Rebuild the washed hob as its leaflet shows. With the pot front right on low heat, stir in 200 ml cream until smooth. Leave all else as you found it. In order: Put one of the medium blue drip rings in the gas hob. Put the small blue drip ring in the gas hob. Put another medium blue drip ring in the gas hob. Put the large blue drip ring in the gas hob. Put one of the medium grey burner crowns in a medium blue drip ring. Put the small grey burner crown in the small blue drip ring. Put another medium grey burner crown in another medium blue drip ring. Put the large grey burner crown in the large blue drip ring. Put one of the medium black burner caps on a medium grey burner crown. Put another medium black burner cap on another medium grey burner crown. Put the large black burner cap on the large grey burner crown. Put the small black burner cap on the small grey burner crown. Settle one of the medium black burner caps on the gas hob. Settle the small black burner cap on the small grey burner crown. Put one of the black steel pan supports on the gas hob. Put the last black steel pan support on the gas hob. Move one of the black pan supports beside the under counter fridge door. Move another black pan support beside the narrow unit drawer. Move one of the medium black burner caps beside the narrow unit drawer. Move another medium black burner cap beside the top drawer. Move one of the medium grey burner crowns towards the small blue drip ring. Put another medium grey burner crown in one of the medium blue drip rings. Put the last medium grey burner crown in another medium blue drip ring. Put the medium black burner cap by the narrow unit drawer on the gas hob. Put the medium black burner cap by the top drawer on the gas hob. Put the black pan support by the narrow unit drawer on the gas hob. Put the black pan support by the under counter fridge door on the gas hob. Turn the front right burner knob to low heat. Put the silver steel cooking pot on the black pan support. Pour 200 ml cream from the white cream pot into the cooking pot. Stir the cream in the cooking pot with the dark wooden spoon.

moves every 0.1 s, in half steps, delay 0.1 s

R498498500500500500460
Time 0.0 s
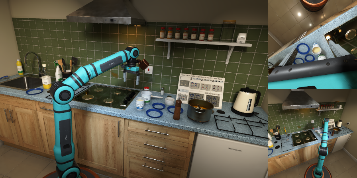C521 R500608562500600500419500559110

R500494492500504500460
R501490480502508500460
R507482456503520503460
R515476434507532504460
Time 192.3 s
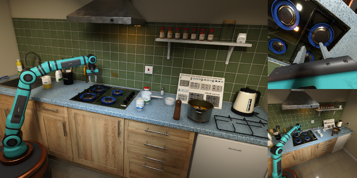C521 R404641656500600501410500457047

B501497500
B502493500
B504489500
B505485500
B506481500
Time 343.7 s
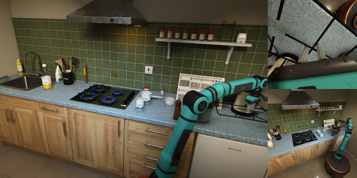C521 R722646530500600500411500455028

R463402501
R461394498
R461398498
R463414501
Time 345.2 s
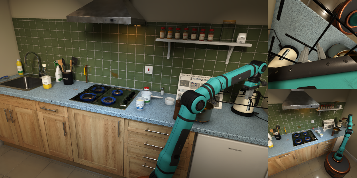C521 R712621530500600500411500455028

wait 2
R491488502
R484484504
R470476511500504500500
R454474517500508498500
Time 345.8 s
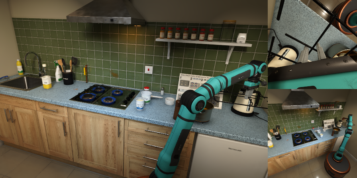C521 R712621531500600500411500455028

R431476530500512498500
R406482544500514498500
R378486560500518500500
R358490571500522500500
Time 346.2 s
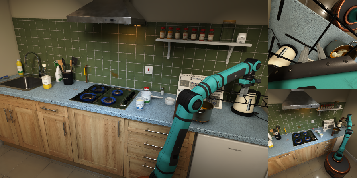C521 R703618535501600500408500461028

R344492578500524500500
R339494581502524500500
R337494581502522500500
R337494583502522500500
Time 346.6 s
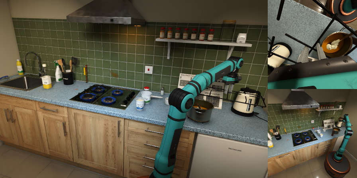C521 R679618547501600499403500474028

R337492583502524500500
R337494583502524500500
R337494583502524500500
R337494583502522500500
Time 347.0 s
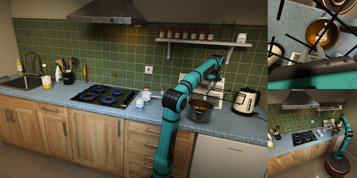C521 R654618560501600499401501489028

R337494583502524500500
R337492583502524500500
R337492583502524500500
R337494583501522502500
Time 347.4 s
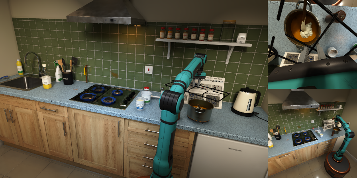C521 R628618574501600500400501505028

R339496583500522502500
R339496583500524502500
R339494583500524500500
R337494583502524500500
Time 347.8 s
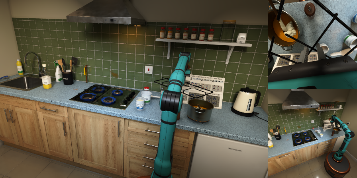C521 R602618587501600499402501519028

R337494583502522500500
R337494583501522502500
R339496583501524502500
R339496583501524502500
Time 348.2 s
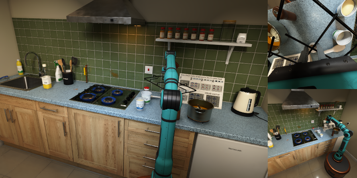C521 R576618601501600500406501534028

R339500583502524500500
R339506583500524500500
R339512581500524500500
R339522581500524502500
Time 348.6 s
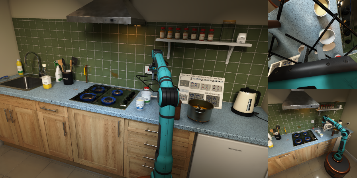C521 R550619614501600500412501548028

R342530580501524502500
R344538580501524502500
R346544579500524500500
R347552577500524500500
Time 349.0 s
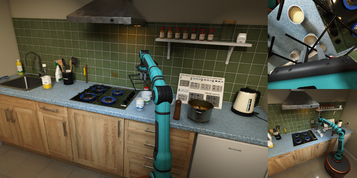C521 R525624628500600500421500561028

R348560577500524500500
R351566576500524502500
R353568574500524502500
R353570574500524502500
